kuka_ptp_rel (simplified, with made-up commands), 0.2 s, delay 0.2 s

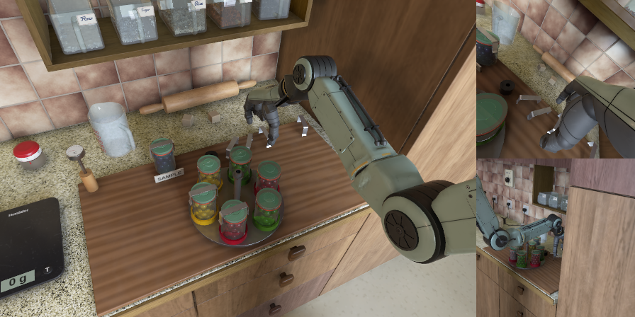R joints 11 19 84 9 -67 -14, 699 -67 90, -1 1 -100, 100 5 -1, 54, tips 20 6 149, 19 106 150, 8 52 89, -13 49 80. Torso joints 844. Base. Camera 185 336 654, 58 -38 -73, -51 -86 4

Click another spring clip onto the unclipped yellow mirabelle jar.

PTP_REL {A1 0.22, A2 0.96, A3 -2.25, A4 -2.30, A5 1.49, A6 3.75}
GRIP(54.5)
